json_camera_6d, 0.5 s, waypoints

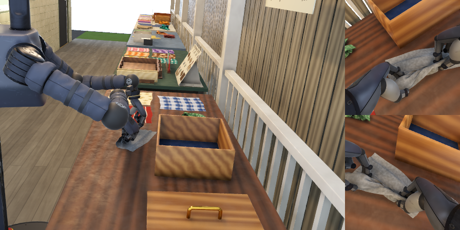R -214 106 1640, -41 71 57, 88 48 3, 0, tips 17 38 125, 24 51 126, 5 46 124, -11 43 56, -22 42 51. L -202 56 1762, -48 87 9, -88 -48 -3, 20, tips 15 -28 124, 23 -64 125, 7 -62 127, -10 -43 56, -22 -42 51. Base. Camera 686, 8 -94 -33
{"right": {"position": [-0.214, 0.106, 1.640], "rotation": [0.251, -0.514, 0.820, 0.879, 0.476, 0.030], "gripper": 0.000, "thumb": [0.017, 0.038, 0.125], "index": [0.024, 0.051, 0.126], "middle": [0.005, 0.046, 0.124], "ring": [-0.011, 0.043, 0.056], "little": [-0.022, 0.042, 0.051]}, "left": {"position": [-0.202, 0.056, 1.762], "rotation": [-0.015, 0.094, -0.995, -0.879, -0.476, -0.032], "gripper": 0.020, "thumb": [0.015, -0.028, 0.124], "index": [0.023, -0.064, 0.125], "middle": [0.007, -0.062, 0.127], "ring": [-0.010, -0.043, 0.056], "little": [-0.022, -0.042, 0.051]}, "base": [0.000, 0.000, 0.000]}

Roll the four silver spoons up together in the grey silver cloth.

{"right": {"position": [-0.211, 0.103, 1.638], "rotation": [0.309, -0.470, 0.827, 0.707, 0.695, 0.131], "gripper": 0.000, "thumb": [0.017, 0.057, 0.118], "index": [0.021, 0.039, 0.121], "middle": [0.005, 0.041, 0.121], "ring": [-0.011, 0.043, 0.055], "little": [-0.022, 0.042, 0.051]}, "left": {"position": [-0.195, 0.055, 1.761], "rotation": [0.050, 0.143, -0.988, -0.717, -0.684, -0.135], "gripper": 0.005, "thumb": [0.017, -0.046, 0.119], "index": [0.023, -0.059, 0.124], "middle": [0.005, -0.050, 0.122], "ring": [-0.010, -0.043, 0.056], "little": [-0.021, -0.042, 0.051]}, "base": [0.000, 0.000, 0.000]}
